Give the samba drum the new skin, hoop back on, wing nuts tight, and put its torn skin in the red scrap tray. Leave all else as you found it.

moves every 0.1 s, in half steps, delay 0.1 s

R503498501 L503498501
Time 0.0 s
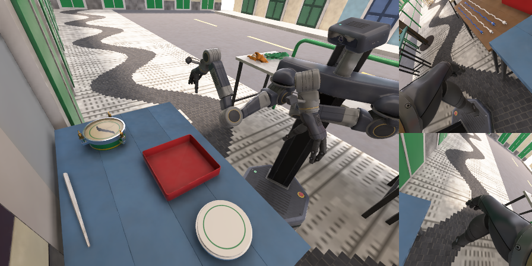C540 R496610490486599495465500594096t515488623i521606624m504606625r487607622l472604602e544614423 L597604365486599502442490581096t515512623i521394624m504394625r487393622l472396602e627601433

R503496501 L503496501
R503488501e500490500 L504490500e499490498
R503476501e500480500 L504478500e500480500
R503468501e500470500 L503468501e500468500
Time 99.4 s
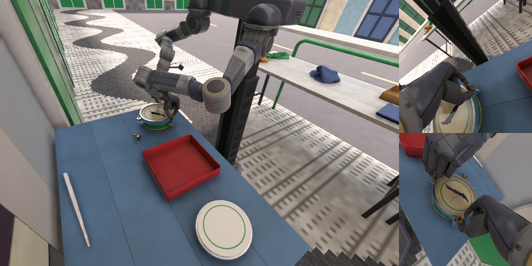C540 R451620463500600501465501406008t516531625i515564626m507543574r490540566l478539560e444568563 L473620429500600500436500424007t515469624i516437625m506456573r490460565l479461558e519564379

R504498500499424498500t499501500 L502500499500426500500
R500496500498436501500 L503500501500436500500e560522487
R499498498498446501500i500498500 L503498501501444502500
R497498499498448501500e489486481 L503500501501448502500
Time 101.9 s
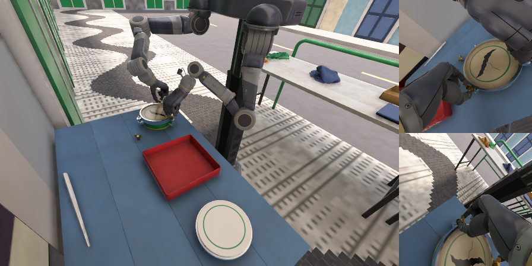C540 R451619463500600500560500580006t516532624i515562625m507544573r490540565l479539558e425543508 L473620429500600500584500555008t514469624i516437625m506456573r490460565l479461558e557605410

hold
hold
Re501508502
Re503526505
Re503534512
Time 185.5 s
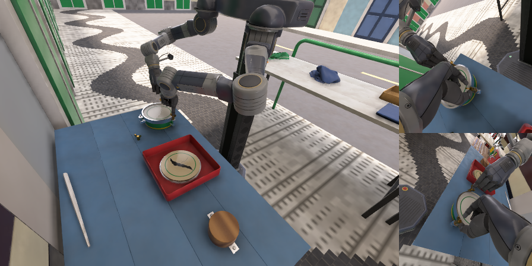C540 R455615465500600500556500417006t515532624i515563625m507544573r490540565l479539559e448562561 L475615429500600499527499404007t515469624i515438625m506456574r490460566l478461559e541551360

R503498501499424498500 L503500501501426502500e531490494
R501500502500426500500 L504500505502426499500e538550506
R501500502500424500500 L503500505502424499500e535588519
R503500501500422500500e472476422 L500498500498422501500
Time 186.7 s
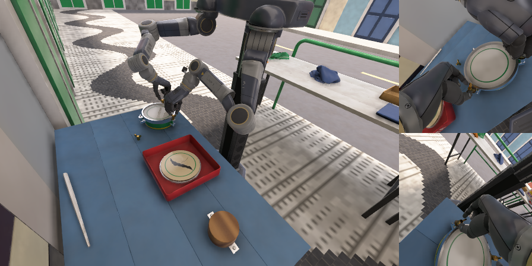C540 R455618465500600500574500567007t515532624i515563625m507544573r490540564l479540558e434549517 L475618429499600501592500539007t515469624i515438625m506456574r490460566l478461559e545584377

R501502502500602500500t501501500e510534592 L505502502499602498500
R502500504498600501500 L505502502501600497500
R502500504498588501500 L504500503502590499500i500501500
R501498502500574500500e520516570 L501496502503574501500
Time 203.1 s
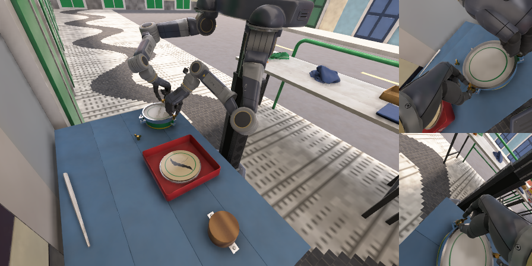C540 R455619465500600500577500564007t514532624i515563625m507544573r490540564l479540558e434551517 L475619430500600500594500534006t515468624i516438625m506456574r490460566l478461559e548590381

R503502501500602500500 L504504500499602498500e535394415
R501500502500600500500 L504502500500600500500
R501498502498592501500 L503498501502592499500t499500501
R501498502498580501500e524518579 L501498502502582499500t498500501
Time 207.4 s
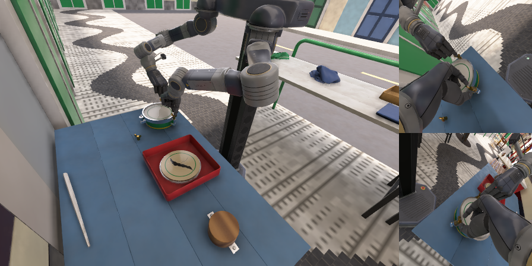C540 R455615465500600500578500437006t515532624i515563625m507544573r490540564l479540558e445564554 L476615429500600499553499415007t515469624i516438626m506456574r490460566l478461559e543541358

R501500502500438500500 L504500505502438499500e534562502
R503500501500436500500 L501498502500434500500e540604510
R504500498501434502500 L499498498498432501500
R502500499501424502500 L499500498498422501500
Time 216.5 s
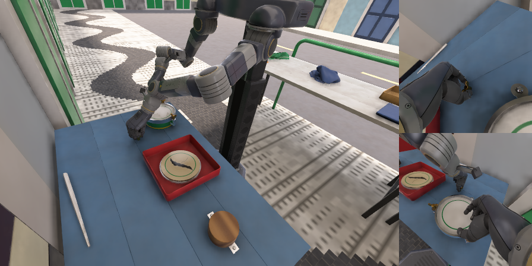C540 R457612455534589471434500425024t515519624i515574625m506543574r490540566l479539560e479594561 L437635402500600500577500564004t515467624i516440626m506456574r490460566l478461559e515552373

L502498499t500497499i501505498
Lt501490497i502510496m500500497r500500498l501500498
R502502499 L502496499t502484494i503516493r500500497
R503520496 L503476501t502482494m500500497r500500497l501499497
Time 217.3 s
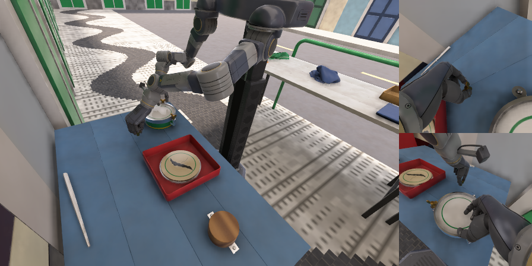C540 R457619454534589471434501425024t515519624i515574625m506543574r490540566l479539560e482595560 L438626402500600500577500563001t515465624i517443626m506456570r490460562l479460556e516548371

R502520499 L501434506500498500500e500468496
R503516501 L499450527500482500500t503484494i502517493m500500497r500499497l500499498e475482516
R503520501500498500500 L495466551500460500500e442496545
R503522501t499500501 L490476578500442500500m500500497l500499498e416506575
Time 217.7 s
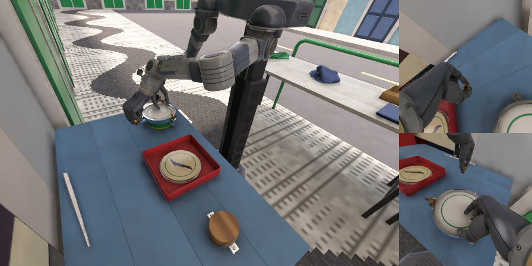C540 R457623453534589470434500425025t516519624i516574625m506543574r490540566l479539560e483596560 L438613404500600500574500568001t515465624i516443626m506456566r490460559l479460553e514541371

Rt499503500i500498500r500500499 L488484592500432500500t503483494r499499499e407516599
Rt499507499i500493499m500500498r500500498l500500498 L489496585499438498500e422522601
Rt499512498i500488498m500500497r500500497l501500497 L493508570499450498500m500499499l500499499e444524588
Rt498514498i500486498m500500497r500500497 L497522550500466500500r500499499e466522564
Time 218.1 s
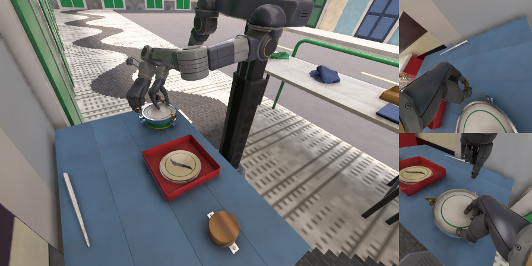C540 R457623453535589470435500424024t518520624i516574625m506544574r490540566l479539559e483595561 L435609422500600500536500593001t515465624i516443625m507456564r490458557l478459552e496543390

Rt498510499i500488498m500500497r500500497l501501497 L499528531500480500500
Rt498502500i500495499m500500497r500500497 L501518515
Rt497497501i499501501m500500497r500500497l500500498
Rt497493502i499505502m500500497r500500497l500500498
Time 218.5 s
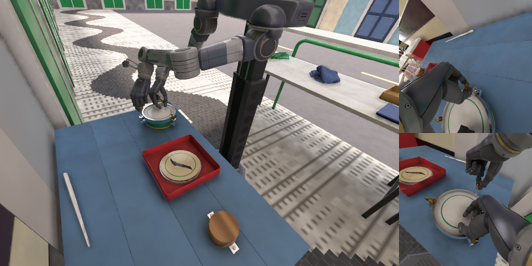C540 R457623453534589469435499424006t519532622i517564623m506544570r490540562l479540555e483596561 L435614430500600499519500598002t515465624i516443625m507455563r490458556l478458551e491548401

Rt497491502i499506502m500500497r500501498l500501498
Ri499507502m500500499l500501500
Rt496490502i498508502m500500501r500501501l500500501
Rt496490502i498509502m500500503r500500502l500499502 L501506497
Rm500500503r500500503l500499502 L500518496
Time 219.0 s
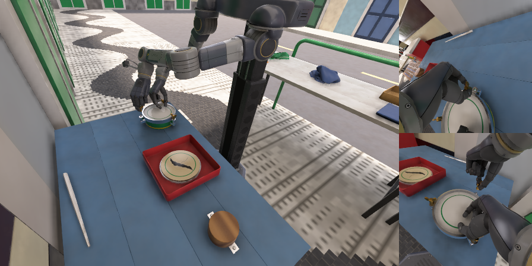C540 R457623453534589469435499424007t519531622i517563623m506544567r490541559l479540554e483596561 L434614430500600500519500598002t515465624i516443625m507455563r490458556l478458551e491548401

Rt497490502m500500503r500500503l501500502 L500524496
Ri499509502l501500502 L501520497
Rm500500502r500500502 L501516497
Rt496491502l500500501 L501514497501502502500
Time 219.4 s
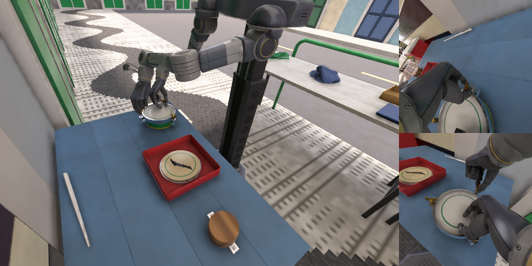C540 R457623453534589469435499424009t519529623i517564623m506543570r490541563l479540557e483596561 L434618430500600500519500598002t516465624i516443625m507455563r490458556l478458551e491550402

Rl500500501 L502512499500504500500t501491497i501508497
Rm500500501 L502506499500504500500t499500500i500500501
Lt500502500i500499500
L501500497500502500500t500503500i500498499
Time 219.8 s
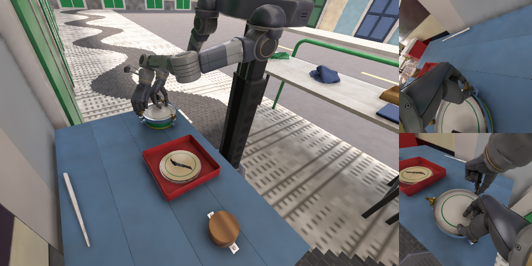C540 R457623453535589469435499424012t519527623i517565624m506543572r490541564l479540558e483595561 L434621430500600500521500598002t516466624i516442626m507455563r490458556l478458551e492551401

Rr500500501 Lt500503500
hold
hold
hold
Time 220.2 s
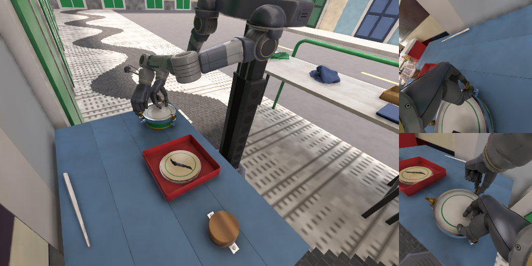C540 R457623453535589469435499424012t519527623i517565624m506543572r490541565l479540558e483595561 L434621430500600500522500597006t516468624i516440625m507455563r490458556l478458551e492551401

Lt500502500
Rm500500501 L501502497
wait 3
L503494501500516500500
L504488503500536500500e511482471
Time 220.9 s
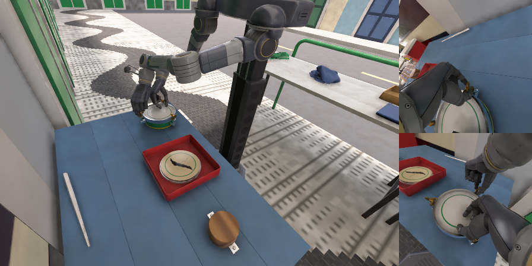C540 R457623453535589469435499424012t519527623i517565624m506543573r490541565l479540558e483595561 L434621430500600500524500597007t515470624i516440625m507455563r490458556l478458551e492551401

L504490498500566500500t500499501i500498501m500501503r500501502l500501502e522470448
L504498498500590500500m500502504r500500503l500502503e537472429
L502500499502600499500t500498500i500499500r500500503l501502503
L502500499502602499500m500500502r500500502e554470426
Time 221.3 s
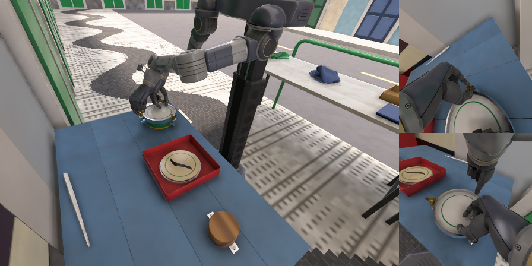C540 R457623453535589469435499424012t519527623i517565624m506543573r490541565l479540558e483595561 L435619430500600500571500570008t516469625i516437626m507457566r490458558l478459553e497546390

L502500499501604502500t499498499m500499502l501500501
L502498499501600502500t498498500r500501501l500500501e553470444
L502498499502584499500i500502500
Re504502498 L500500500502566499500t498499500e516452486
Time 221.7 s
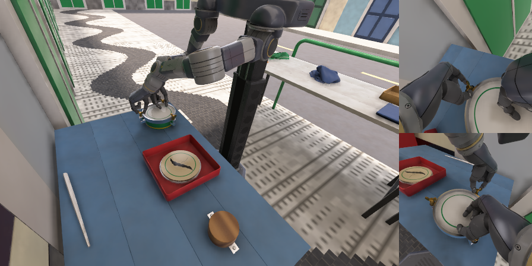C540 R457623453535589469435499424012t519527623i517565624m506543573r490541565l479540558e483595561 L435619430500600499600500503007t516468624i515436626m507456568r490459560l478460555e508540376

L500500500503556501500i500504499
L500500500503554501500
L499500498500550500500i500504499
L499498498500546500500
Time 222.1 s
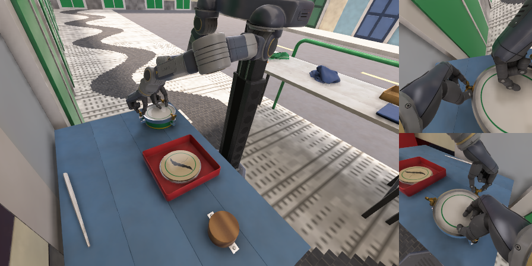C540 R457623453535589469435499424012t519527623i517565624m506543573r490541565l479540558e483596561 L435619430500600500592500461007t515468624i515437626m507456568r490459560l478460555e510532374

L500498500500544500500t499500499
L502500499501546502500i500503499e524582486
L502498499501556502500e522606499
L502498499500570500500i500503499e506608522
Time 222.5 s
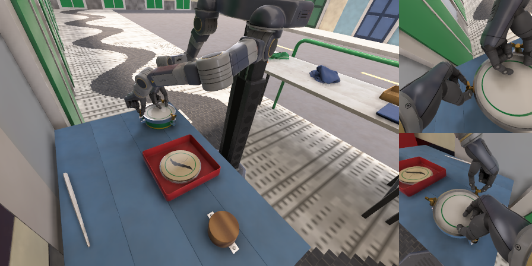C540 R457623453535589469435499424012t519527623i517565624m506543573r490541565l479540558e483596561 L434619430500600500573500432007t515469624i515438625m507456568r490459560l478460555e514542372

L502500499500578500500t499500500m499501506r500501506l501501505e482586542
L502502499500588500500i500501500m499501505r500501505l501501504
L503502501498598501500t500501500r500500503
L503500501498602501500m500499500
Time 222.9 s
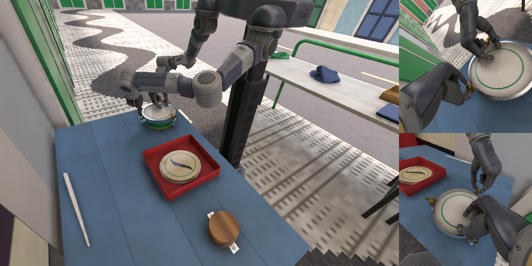C540 R457623453535589469435499424012t519527623i517565624m506543573r490541565l479540558e483596561 L434619430500600500520500402007t515469624i515437625m506457573r490460565l479461559e511559379

L502498499500596500500l500500499
L504482498500548500500t500499500
L504468498500490500500e508482479
L504476494498440501500
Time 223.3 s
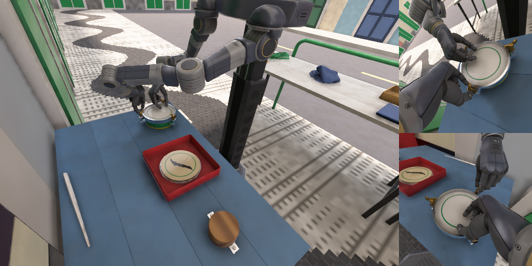C540 R457623453535588469435499424012t519527623i517565624m506543573r490541565l479540558e483596560 L434617431500600501472501404008t516470624i515438625m506456572r490460565l479461558e497556394

L502490495497408499500
L501498497500398500500i500499500m500500502r500500502l500500502e580516425
L502500499503400501500
L502500499503410501500r500500501e553488453
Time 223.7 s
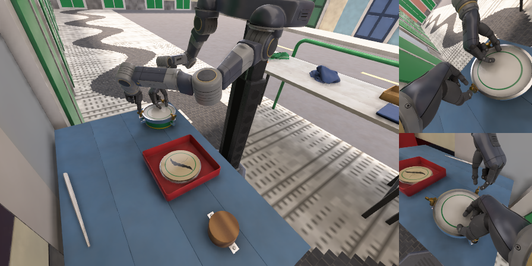C540 R457623453535589469435499424012t519527623i517565624m506543573r490541565l479540558e483595561 L434615430500600499537499407007t515469624i515438625m506456573r490460566l479461559e510557379

L500500500500422500500
L500500500500428500500
L504500503500428500500e515496489
L504500503502428499500e511540506
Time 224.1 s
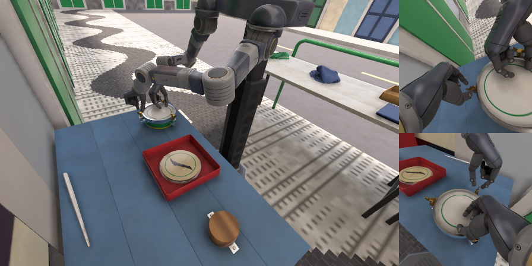C540 R457623453535589469435499424012t519527623i517565624m506543573r490541565l479540558e483595561 L435615430500600499583499444007t515469624i515437625m506456574r490460566l478461560e518552371

L499500503500428500500t500500501e508574523
L497500499500418500500e501594544
L498500496500402500500e481580558
L500500496498392501500
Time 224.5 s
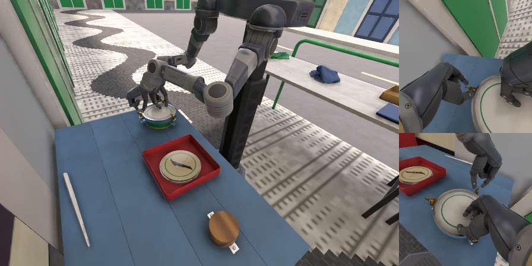C540 R457623453535589469435499424012t519527623i517565624m506543573r490541565l479540558e483595561 L435615430501600501600500499007t515469625i515437625m506456574r490460566l478461560e520566375

L499500498497390499500
L499502498497390499500e429508580
L502502499497390499500
L502500499499388498500
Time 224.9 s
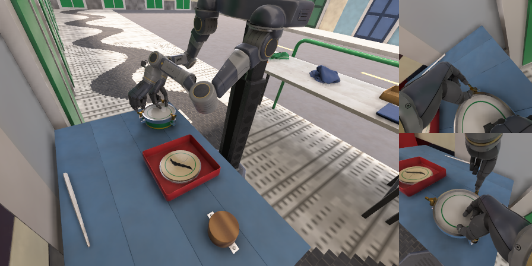C540 R457623453535589469435499424012t519527623i517565624m506543573r490541565l479540558e483596560 L434614430499600500569500573007t515469625i515437625m506456574r490460566l478461560e509573390

L503500501499388498500
L504510500499424498500
L504528500499484498500
L503530496499542498500
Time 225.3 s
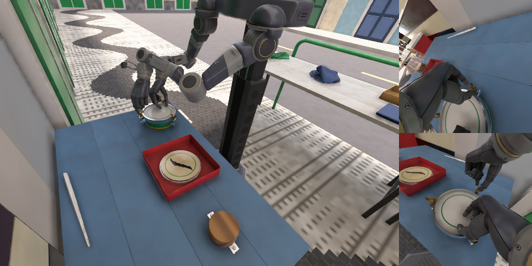C540 R457623453535589469435499424012t519527623i517565624m506543573r490541565l479540558e483596560 L434616430500600500511500599007t515469625i515437625m506456574r490460566l478461560e498573409

L501516497500582500500e544516433
L502504499500602500500e555508415
L504502498500610500500t499499499
L502502499502610499500t498499499i500501500e569498417
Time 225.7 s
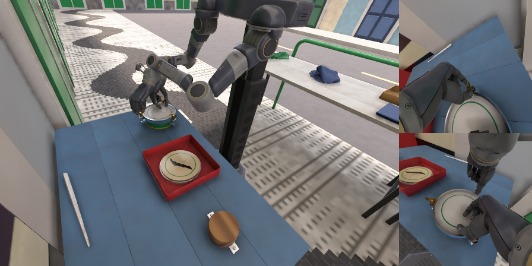C540 R457623453535589469435499424012t519527623i517566624m506543573r490541565l479540558e483596560 L434619430500600500567500574008t517469625i515437625m506456574r490460566l478461560e506576397

L502502499502610499500e565486423
L502500499501606502500
L502500499501598502500t497499500e541470446
L502500499502592499500t497500500
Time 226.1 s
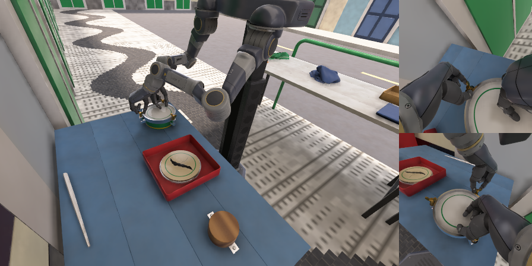C540 R457623453535589469435499424012t519527623i517565624m506543573r490541565l479540558e483596561 L435619430500600499600500502007t516468624i515436626m506456574r490460566l478461560e520574381

L502500499502584499500i500502499
L499498498502580499500i500503499
L499498498502578499500
L499498498503580501500
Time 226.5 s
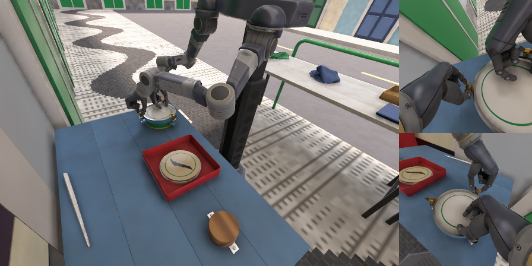C540 R457623453535589469435499424012t519527623i517565624m506543573r490541565l479540558e483596561 L435619430501600499582499443007t514469624i515436625m506456574r490460566l478461560e522567375

L502498499501582502500i500503500
L502500499500588500500
L500500500500596500500t500499500i501504499e426474550
L500500500500602500500t501500500
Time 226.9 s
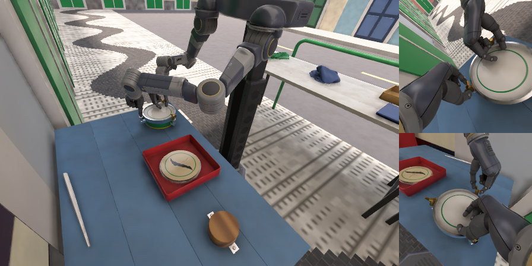C540 R457623453535589469435499424012t519527623i517565624m506543573r490541565l479540558e483596561 L435620430501600499532499405008t514469624i515437626m506456574r490460566l478461560e514566380

L502500499500602500500
L503498501502584499500
L502498499502546499500
Li500503500
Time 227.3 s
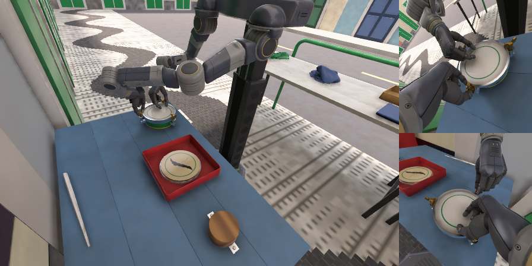C540 R457623453535589469435499424013t519527623i517565624m506543573r490541565l479540558e483595561 L434619430501600500466501406008t515470625i516439625m506456574r490460566l478461560e497559396

Lt499498500i500502500
hold
Lt499498500i500502499
L504498498
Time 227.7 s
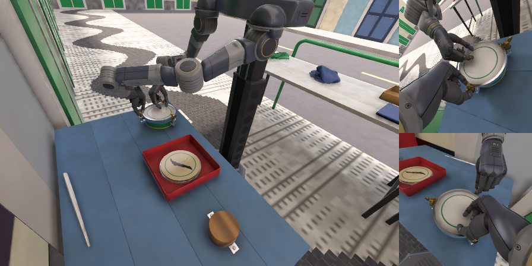C540 R457623453535589469435499424012t519527623i517566624m506543573r490541565l479540558e483595561 L434619430501600500464501407007t515470625i515439626m506456574r490460566l478461560e495558399

L504484498498486501500t499498499i500501499
L504470498500468500500e530500451
L504474498501440502500e553512429
L502490499500410500500i500499500e577528420
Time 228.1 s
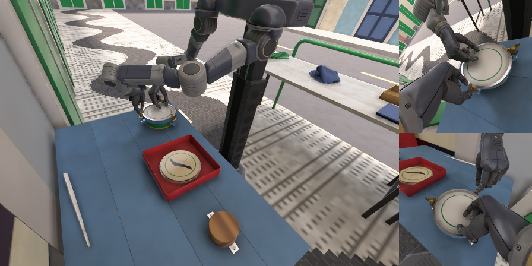C540 R457623453535589469435499424012t519527623i517566624m506543573r490541565l479540558e483596561 L434615430500600500481500402005t515468624i516440625m506456574r490460566l478461560e498558393

L502498499500398500500t501501501i500498501e583530428
L502500499501398502500
L501498502501404502500
L502498504503412501500
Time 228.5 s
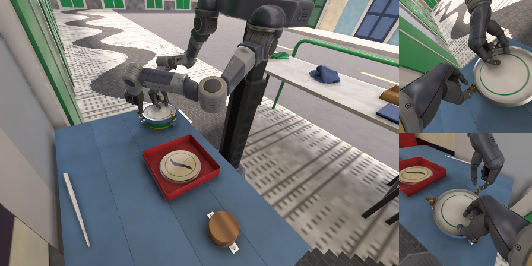C540 R457623453535589469435499424013t519527623i517565624m506543573r490541565l479540558e483596561 L435615430500600499553499415007t515469625i516438625m506456575r490460566l478461560e515563377

L502500504502416499500e533534495
L502500504502414499500e525572526
L500500500500410500500e512570539
L499500498498404501500
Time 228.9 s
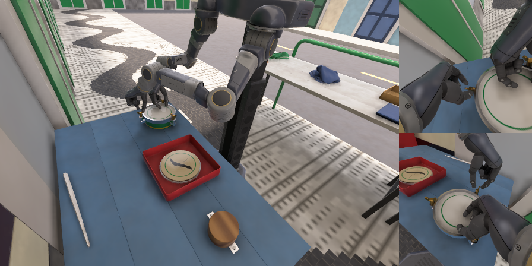C540 R457623453535589469435499424013t519527623i517565624m506543573r490541565l479540558e483596561 L435615430500600501594500465007t515469625i516438625m506456575r490460566l478461560e523571376

L499500498497398499500
L500500500499394498500e451518556
L500502500500392500500
L502502499499390498500e429492569
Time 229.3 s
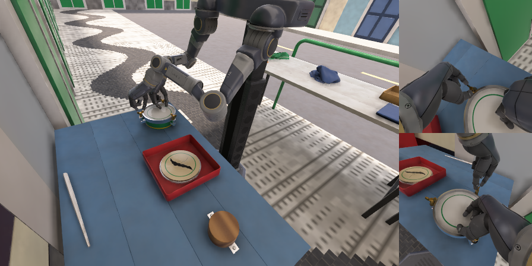C540 R457623453535589469435499424013t519527623i517565624m506543573r490541565l479540558e483596561 L435614430500600501592500539007t515469625i516438625m506456575r490460566l478461560e518579386

L504502498498388496500
L501500497496388497500e430482586
L503502501499390498500
L504510503499424498500
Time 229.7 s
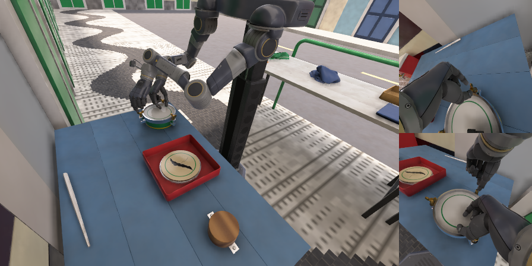C540 R457623453535589469435499424013t519527623i517565624m506543573r490541565l479540558e483596560 L434615430499600500533500595007t515469625i516438625m506456575r490460566l478461560e504577403

L505528502499484498500
L503530496499540498500e523514469
L503516496500582500500e544516433
L504504498500604500500e560520421
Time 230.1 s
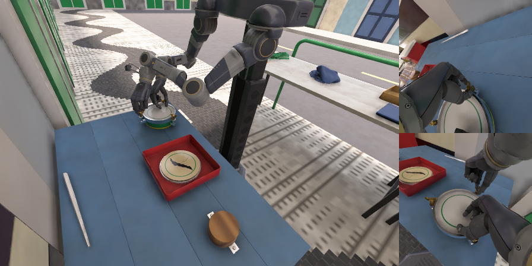C540 R457623453535589469435499424012t519527623i517566624m506543573r490541565l479540558e483596560 L434619430500600500533500595007t515469625i516438626m506456575r490460566l478461560e502578408

L504500498500608500500t499500499
L502500499500608500500
L503500501500610500500e565496427
L503500501502606499500t498500500i500501500
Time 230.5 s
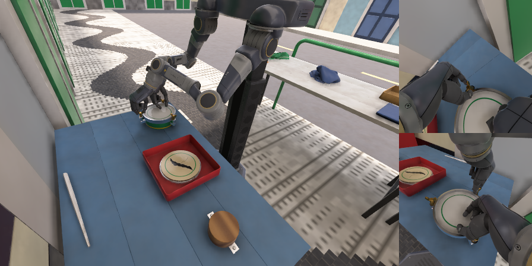C540 R457623453535589469435499424012t519527623i517565624m506543573r490541565l479540558e483596561 L435619430500600499591500541007t516469624i515437626m506456575r490460566l478461560e515581391

L500500500502600499500t498500500
L500502500502596499500i500502499e522464457
L502502499502590499500
L502500499502586499500t501500500i500502499
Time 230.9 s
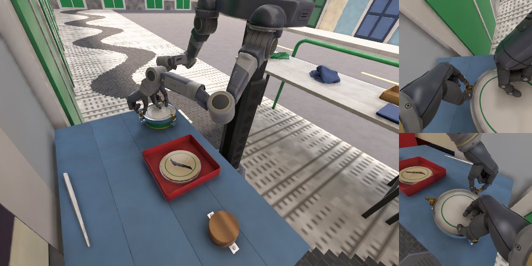C540 R457623453535589469435499424013t519527623i517565624m506543573r490541565l479540558e483596561 L435620430501600499595499467008t514469624i515437626m506456575r490460566l478461560e524576379

L503500501500586500500i500503499
L501498502501586502500
L503500501502590499500
L503500501502598499500
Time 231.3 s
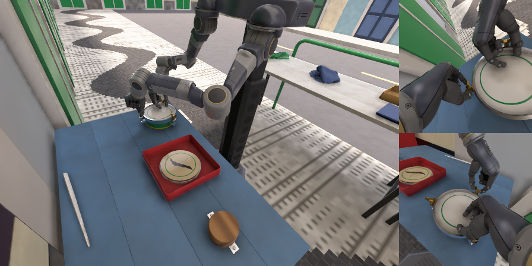C540 R457623453535589469435499424013t519527623i517565624m506543573r490541565l479540558e483595561 L435620430500600499556499417008t515469624i515437625m506456575r490460566l478461560e519570378

L503500501502606499500i500503500
L503498501501606502500e409452569
L503496501501596502500
L502482499500546500500
